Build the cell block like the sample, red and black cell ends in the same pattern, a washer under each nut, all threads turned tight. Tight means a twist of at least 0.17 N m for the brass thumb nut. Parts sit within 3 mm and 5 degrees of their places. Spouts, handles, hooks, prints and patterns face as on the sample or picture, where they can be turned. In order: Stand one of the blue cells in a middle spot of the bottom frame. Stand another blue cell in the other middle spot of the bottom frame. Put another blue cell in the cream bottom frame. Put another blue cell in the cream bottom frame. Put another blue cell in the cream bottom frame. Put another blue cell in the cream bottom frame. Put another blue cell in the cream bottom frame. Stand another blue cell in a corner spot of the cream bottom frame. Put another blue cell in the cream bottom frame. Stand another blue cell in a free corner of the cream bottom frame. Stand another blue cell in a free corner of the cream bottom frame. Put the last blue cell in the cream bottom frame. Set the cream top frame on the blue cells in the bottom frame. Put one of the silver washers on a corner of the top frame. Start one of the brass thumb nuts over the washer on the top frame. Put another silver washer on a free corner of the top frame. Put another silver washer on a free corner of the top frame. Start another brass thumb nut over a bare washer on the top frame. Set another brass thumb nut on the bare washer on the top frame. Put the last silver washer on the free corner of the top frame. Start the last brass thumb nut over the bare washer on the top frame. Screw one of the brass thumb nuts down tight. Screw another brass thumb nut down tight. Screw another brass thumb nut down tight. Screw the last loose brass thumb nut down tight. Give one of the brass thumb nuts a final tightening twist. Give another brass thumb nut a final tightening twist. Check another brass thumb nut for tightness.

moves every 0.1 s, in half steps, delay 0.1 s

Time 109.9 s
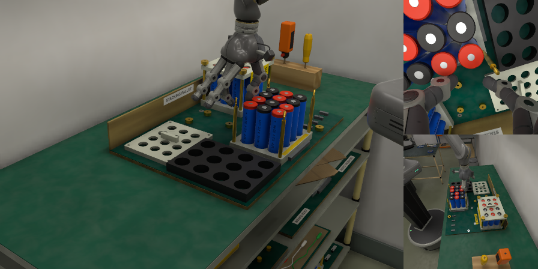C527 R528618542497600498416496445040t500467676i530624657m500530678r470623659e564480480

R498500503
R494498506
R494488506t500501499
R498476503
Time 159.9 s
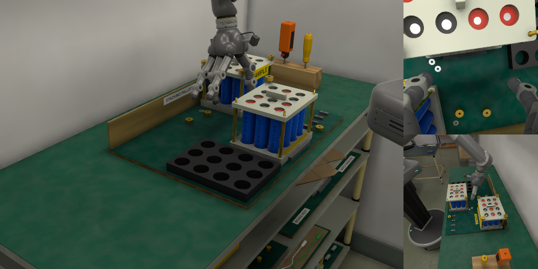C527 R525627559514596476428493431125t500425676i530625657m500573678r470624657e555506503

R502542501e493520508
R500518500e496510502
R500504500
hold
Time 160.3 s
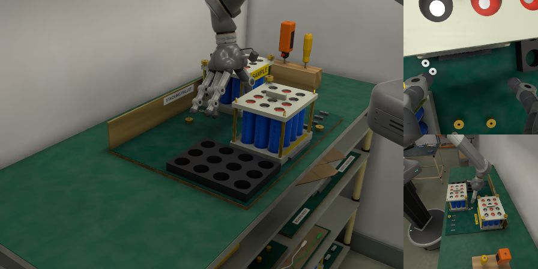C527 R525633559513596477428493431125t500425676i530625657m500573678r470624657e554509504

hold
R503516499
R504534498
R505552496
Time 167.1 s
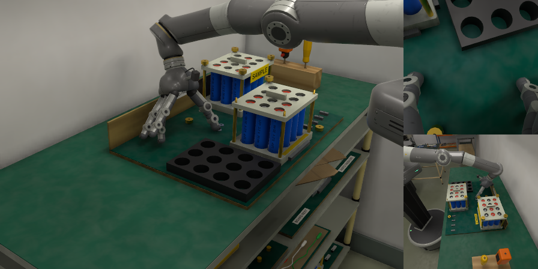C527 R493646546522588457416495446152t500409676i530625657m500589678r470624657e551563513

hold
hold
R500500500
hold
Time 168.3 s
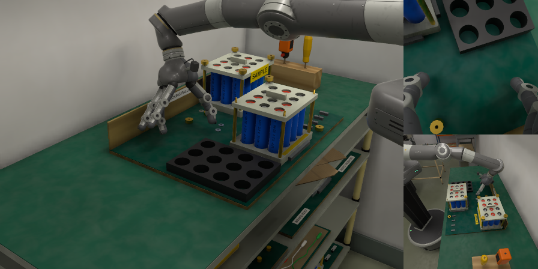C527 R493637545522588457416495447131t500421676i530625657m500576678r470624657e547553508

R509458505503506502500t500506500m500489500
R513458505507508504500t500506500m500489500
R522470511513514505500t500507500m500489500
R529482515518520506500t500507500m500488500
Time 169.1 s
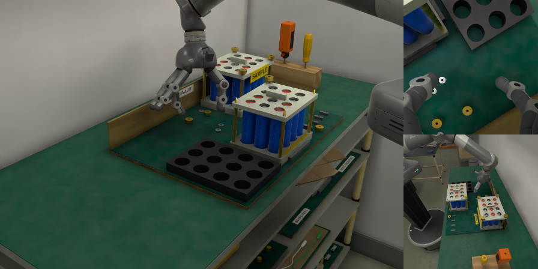C527 R502631551505596472405496470088t500437676i530625657m500548678r470624657e541524491

R525526513518518501500t500509500m500488485
R522522511513514501500t500509500m500489486
R516520507512512500500t500509499m500490490
R514520508512512500500t500510495m500490496
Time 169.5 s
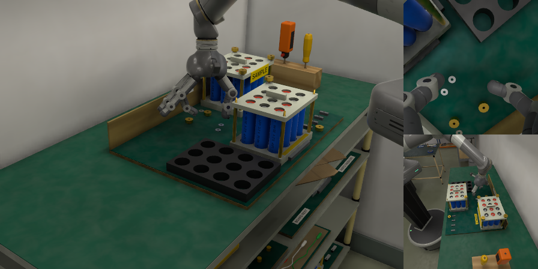C527 R507636553501598481402498480066t500445676i530625657m500534663r470624657e539522486

R514520508511512502500t500511490m500491499
R516518507511512502500t500512486e492504479
R516518507512510500500t500513486m500495500e490508478
R515520506510510499500t500511490m500495500e491512480
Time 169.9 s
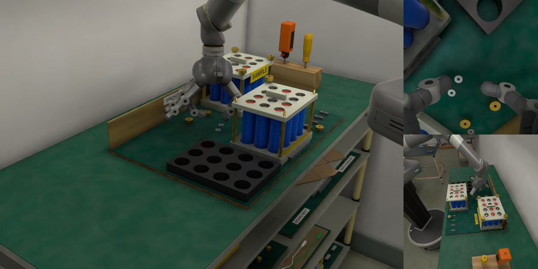C527 R510641556499599490401498490039t500462663i530625657m500524660r470624657e537523481

R514520508510512499500t500508495
R515520509510512499500t500506498
R515518506510510499500t500505500
R513516505510510499500t500506501
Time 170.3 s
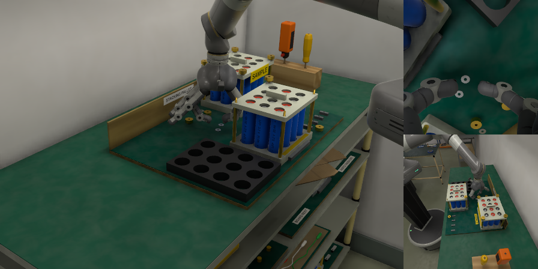C527 R514645557500600497400500499027t500470657i530625657m500521660r470624657e536526478

R509510505t500506501
R503504502t500505500
R500500500502500501500t500500499m500498499
Rt500501499i500498501m500495498r500498502
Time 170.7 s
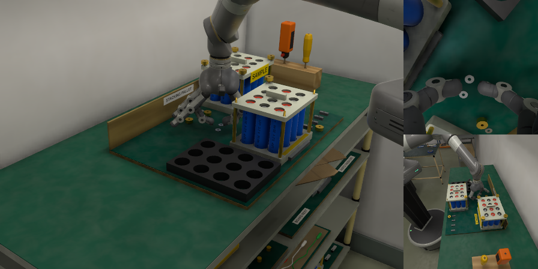C527 R515647558500600500400500502021t500476658i530625657m500520660r470624657e535526476

Rt500499500i500499500m500499500r500501500
R502502501t500503499i500499501m500497498r500498502
R501510503t500503500i500502498m500502501r500501499
R502522504
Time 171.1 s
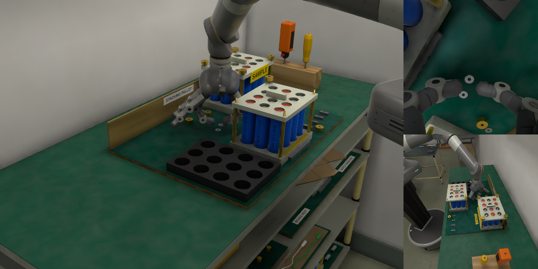C527 R515647558499600500400499502018t500477657i530625657m500518659r470623658e535527476

R502524504
R501520503i500502498
R500512500i500503497m500501500
Ri500503497
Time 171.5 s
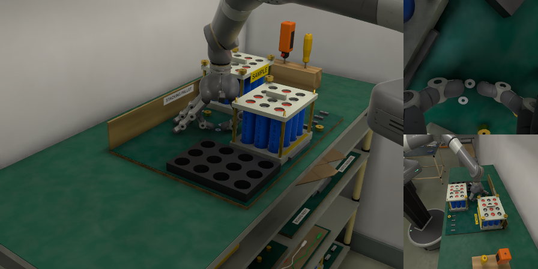C527 R515652559500600500400500502018t500478658i530620661m500519660r470623659e535529478

Ri500501500
Rt500502500i500505495m500498500
Rt500505500m500495500
hold
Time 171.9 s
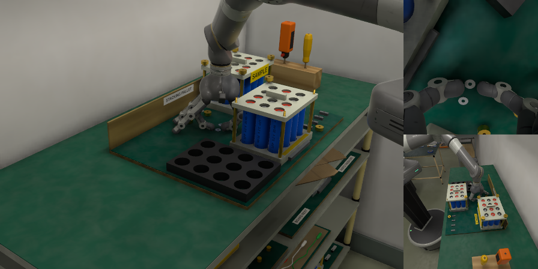C527 R515652559499600500400499502017t500479657i530622659m500519660r470623659e535529478

Ri500502499m500495500
Rt500503500m500495500
Rt500503501
Rt500499500m500499500
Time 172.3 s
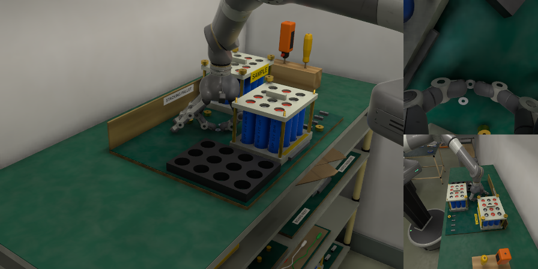C527 R515652559500600500400499502008t500483658i530625657m500514660r470623659e535529478

Rt500500499i500497502m500497498r500500499
Rt500501498i500493506m500495497r500496503
Ri500493506m500496498r500493506
Rt500503499i500492506m500495498r500494505
Ri500492506r500494505
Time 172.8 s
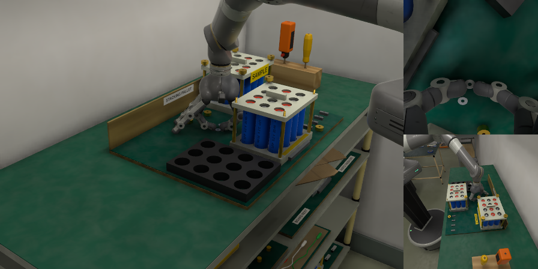C527 R515652559499600500400499502008t500482657i530620661m500514659r470619662e535529478

Ri500492506r500494505
hold
Ri500492506r500494504
hold
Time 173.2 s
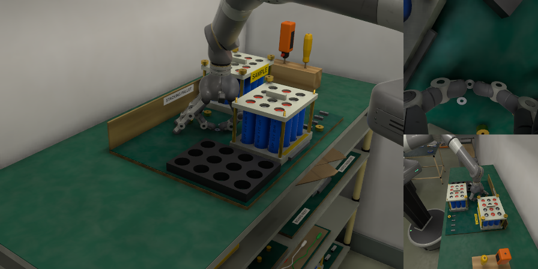C527 R514651559498600500400498502008t500482658i530616664m500513660r470616664e535529478

R507500500
R507496500i500492505r500496503
R507490500
R504486500i500493504
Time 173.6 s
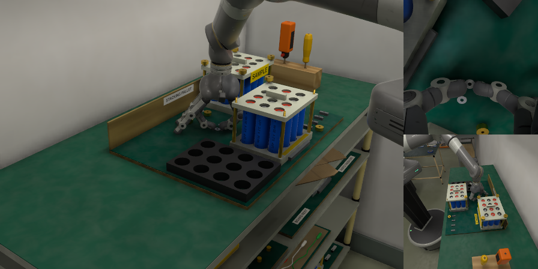C527 R515650559498600500400498502008t500482658i530611668m500513660r470611668e535527478

R502474501i500493504e499494490
R500458500i500493504
R501438498
R501418498
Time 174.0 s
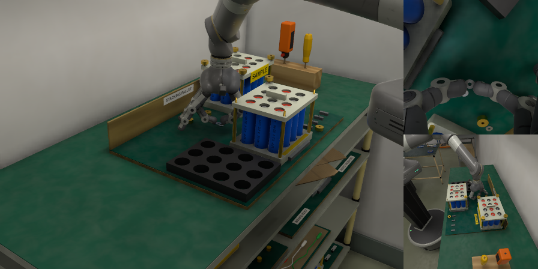C527 R515643559499600500400499502008t500482658i530603672m500513660r470608671e536522475

R501404498e513446482
R501402494e514448476
R506406478e518442469
R514412462e521438457
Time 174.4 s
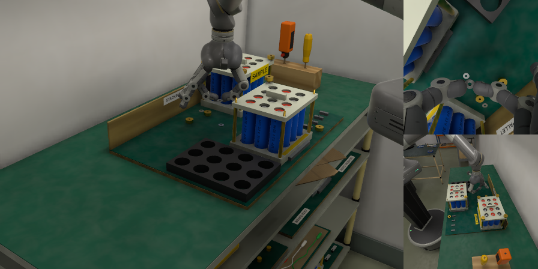C527 R515623557499600501400499502008t500482658i530601673m500513660r470607671e540509470

R522430439e523438442
R527450423e525444431
R529472417e523454430
R527490419e522466436
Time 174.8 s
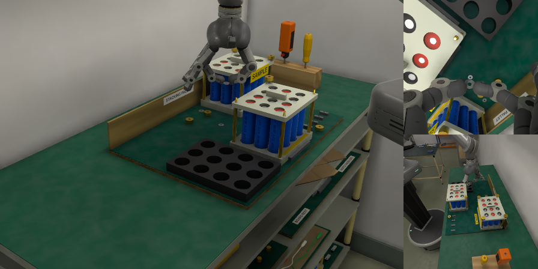C527 R520609544499600501400499502008t500482658i530601673m500513660r470607671e545497455

R522498436e515480451
R513500459
R507502481
hold
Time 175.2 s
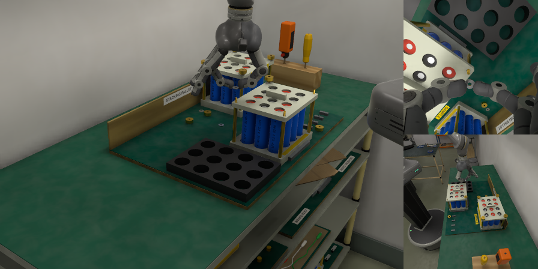C527 R524608531499600501400499502008t500482658i530601673m500513660r470607671e548493447

R501500498498502499500
hold
hold
R502512501
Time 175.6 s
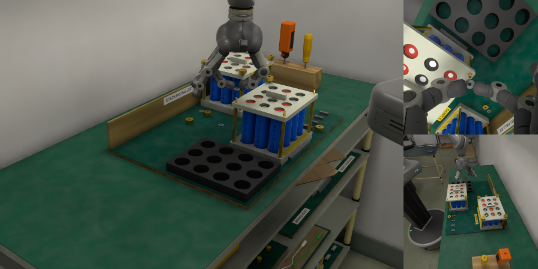C527 R524608531500600500400500503008t500482658i530601673m500513660r470607671e548493447

R502524501
R501526503
R500522500
R501518498
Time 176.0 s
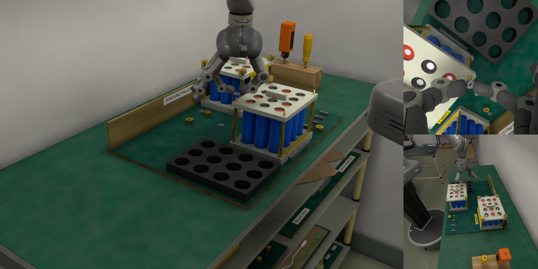C527 R525613531500600500400500503008t500482658i530601673m500513660r470607671e546495448

R500512500
R500506500
hold
R500500500
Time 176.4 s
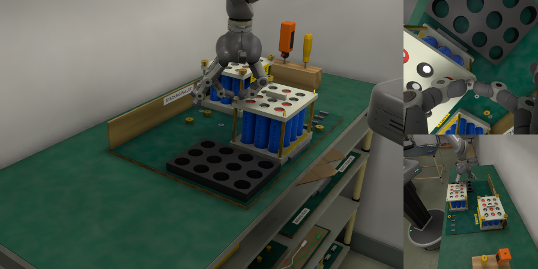C527 R525615531500600500400500503008t500482658i530601673m500514660r470607671e546496448

hold
R500502500
R500508500
R502512501i500499500m500497499
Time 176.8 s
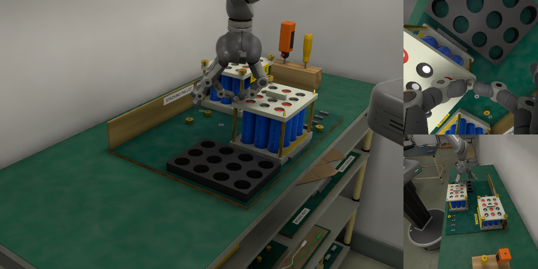C527 R524615531500600500400500503008t500482658i530601673m500514660r470607671e546497449

R502508501t500501500m500499500r500501499
Rt500499500i500501500m500501500r500501500
Rt500497500i500501500m500502500
R500500500t500496500m500504500r500502499
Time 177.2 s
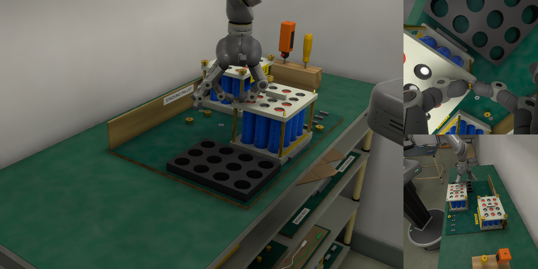C527 R525617531500600500400500503009t500482658i530601673m500514660r470606671e545497449

Rt500496500i500506496m500506500r500506496
Ri500514491r500511492
Ri500516489
Ri500515490
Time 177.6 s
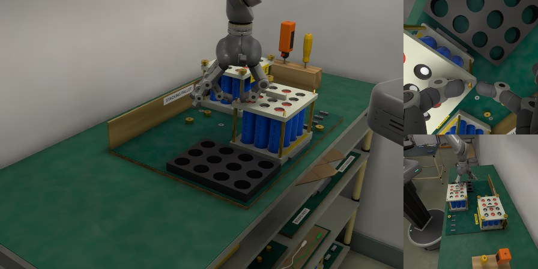C527 R525617531500600500400500503017t500478658i530606670m500519660r470612668e545497449

Ri500511492r500505496
Ri500507494r500505496
Ri500503497r500505496
Ri500502498r500505496
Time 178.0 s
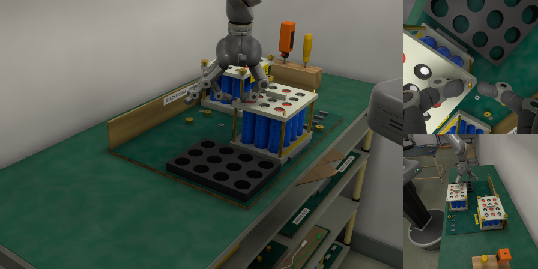C527 R525617531500600500400500503019t500478658i530622659m500520660r470619662e545497449

Ri500505496r500505495
hold
R500498500r500504496
R498488511i500501499
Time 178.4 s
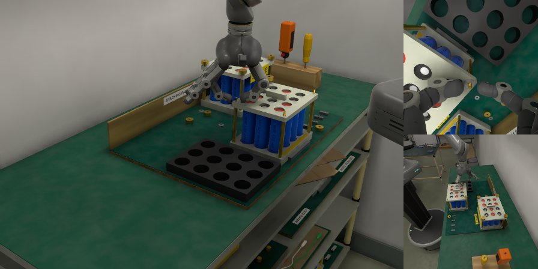C527 R525617531500600500400500503019t500477658i530624657m500520660r470620661e545497449

R495476527500502500500e499502513
R490476557500504500500e490514536
R483484583500506500500e484526562
R480496600500508500500r500505496e482534580
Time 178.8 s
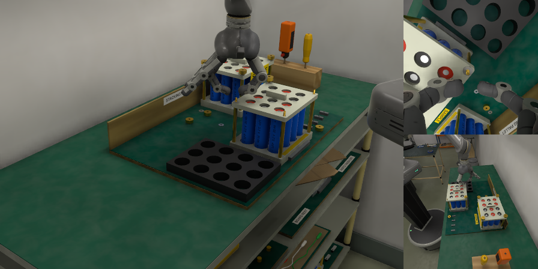C527 R523613537500600500400500504019t500477658i530625657m500520660r470621660e545498453

R481510603500508500500e484544586
R482534592500508500500e483556583
R485560580502506501500r500501499e484566574
R489586554501504503500e485568556
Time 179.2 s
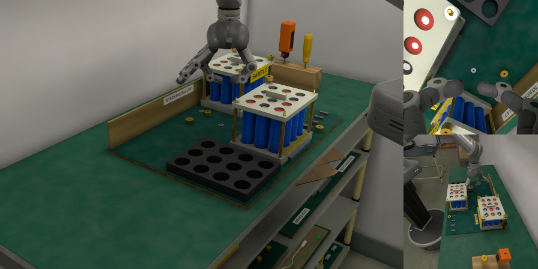C527 R519617561501600499401501511019t500477658i530625657m500520660r470625657e540512475

R493600531e486566538
R497600512503502502500e485562521
R499592502e487554513
R499570497e491540507
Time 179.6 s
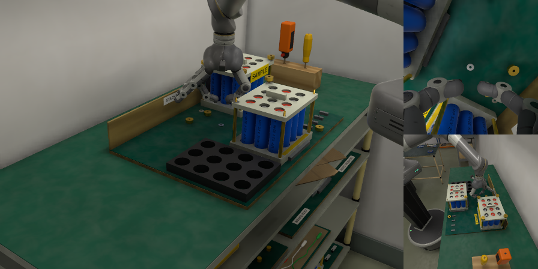C527 R518638567501600499401501513019t500477658i530625657m500520660r470625657e537526482

R501546498e495526504
R501522498e497512501
hold
hold
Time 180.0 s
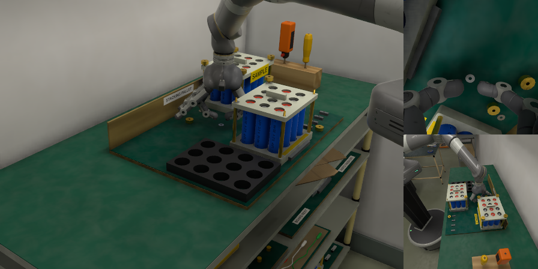C527 R518647567500600500401500513019t500477658i530625657m500520660r470625657e536530483

hold
R499512502
R499522502
R500524500
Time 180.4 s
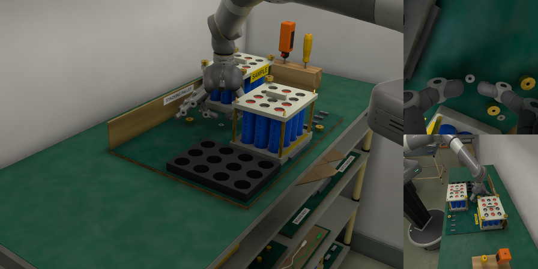C527 R518649567500600500401500512019t500477658i530625657m500520660r470625657e536531483

R500518500
R501510498
hold
R500502500
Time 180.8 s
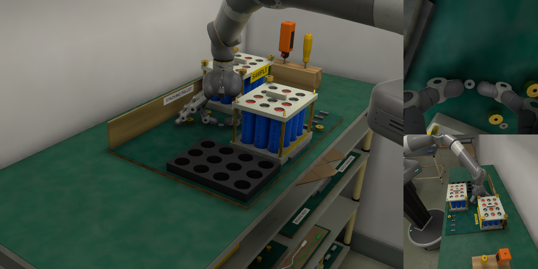C527 R517652567500600500401500513019t500477658i530625657m500520660r470625657e536533484

Rt500504500m500496500
Rt500505500m500495500
hold
Rt500504500m500495500
Rt500503500m500495500
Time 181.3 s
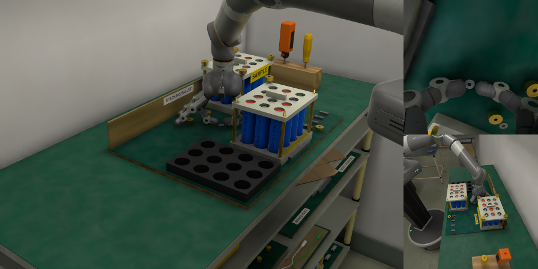C527 R517652567500600500401500513011t500481657i530625657m500516660r470625657e536533484

Rt500503500
Rt500499500m500499500
Rt500501499i500497502m500497498r500498502
Ri500493506m500495497r500493506
Rt500502499i500493506m500496498r500493506
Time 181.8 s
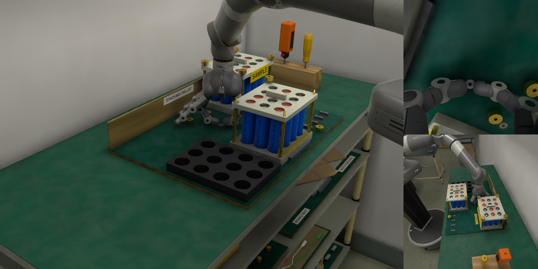C527 R517652567500600500401500513008t500482658i530623658m500514660r470624657e536533484

Rt500503499i500492506m500495498r500492506
Ri500492506r500492506
R503502499i500492506r500492506
Ri500492506r500492506
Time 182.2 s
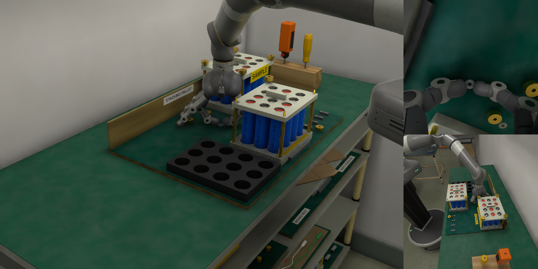C527 R517652567499600500401499512008t500482658i530618663m500513660r470618663e536532484

hold
Ri500492506r500492506
R504498500
R504494500
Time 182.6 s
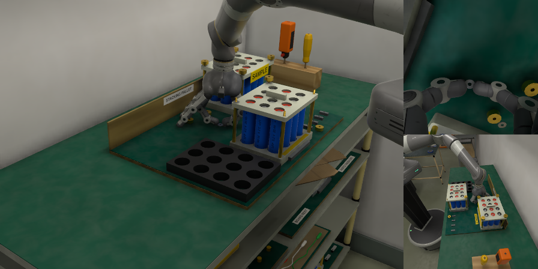C527 R517651567498600501401498513008t500482658i530616664m500513660r470616665e536532484

R504488500i500492505
R503482499
R500468500i500495503r500497502
R500450500i500494503r500498501e502476489
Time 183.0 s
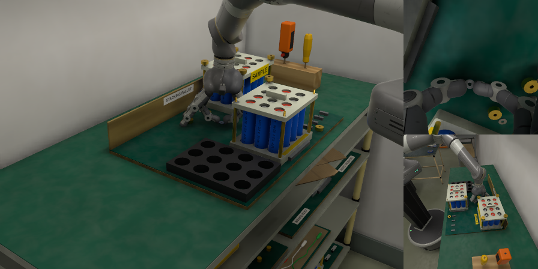C527 R518648567500600500401499513008t500482658i530607670m500513660r470609669e537529483

R500428500e505460487
R500408500e509448485
R502396497i500496502r500497501e513440482
R505396491498498499500e517438480
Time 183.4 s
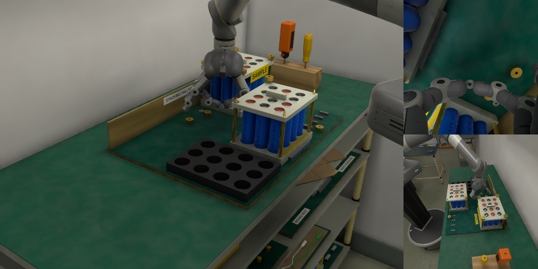C527 R518631567500600501401499512008t500482658i530602672m500513660r470608670e539518479

R514402476498496499500i500498501r500496502e519434467
R527412458498496499500r500495503e521430452
R540432437498494499500e524428440
R548454424498490499500e527432432
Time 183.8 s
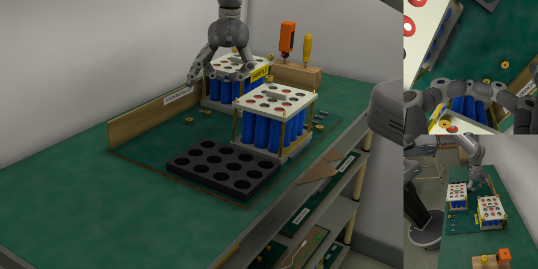C527 R522611560499600500400499510008t500482658i530600674m500513660r470602673e543502469

R553478415499490497500e529440429
R556492410499490497500e530446430
R557500408498488499500e532452431
R557500408498488499500e536454435
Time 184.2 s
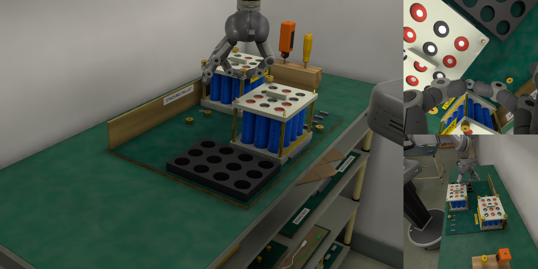C527 R532606544499600500400499503008t500482658i530600674m500513660r470600674e549492457

R557502408499490497500e542454437
R556502410499490497500e546458439
R554504413498490499500e544464445
R550506423498490499500
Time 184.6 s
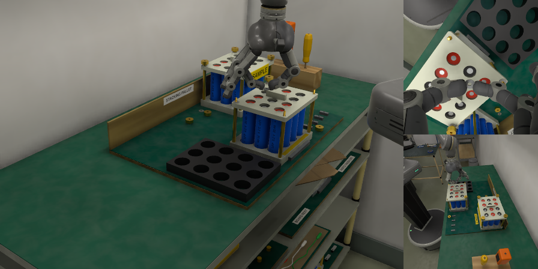C527 R544606524499600500400499495008t500482658i530600674m500513660r470600674e558482443

R535510444499492497500
R520510466
R508506486
hold
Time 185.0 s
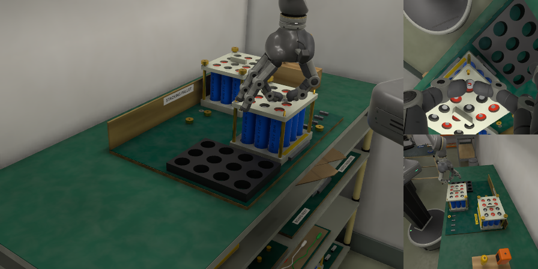C527 R552608511500600500401500489008t500482658i530600674m500513660r470600674e566476435

R502500501
hold
R500502500
R500512500
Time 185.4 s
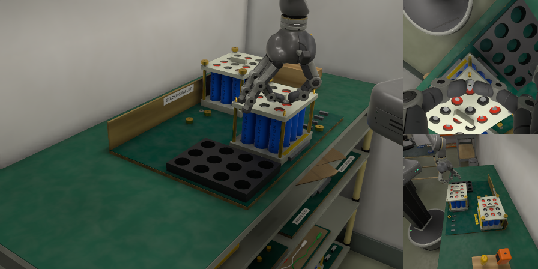C527 R553608511500600500401500489008t500482658i530600674m500513660r470600674e565476435

R500522500
R500526500
R502524501e484514507
R502518501e488512505
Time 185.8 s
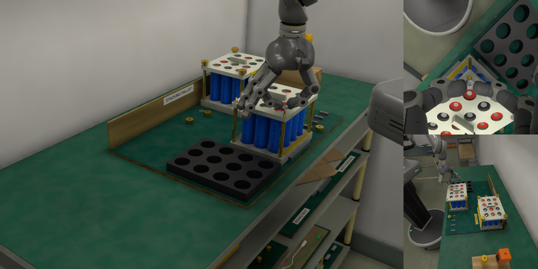C527 R553613511500600500401500489008t500482658i530600674m500513660r470600674e562479437

R500512500e493506503
Re496502502
hold
R500500500
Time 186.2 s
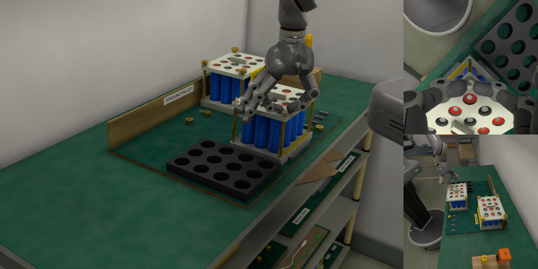C527 R553615511500600500401500489008t500482658i530600674m500513660r470600674e561480438

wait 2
R500506500
R500512500m500497499
R502510501t500501500m500499500
Rt500499500m500501500
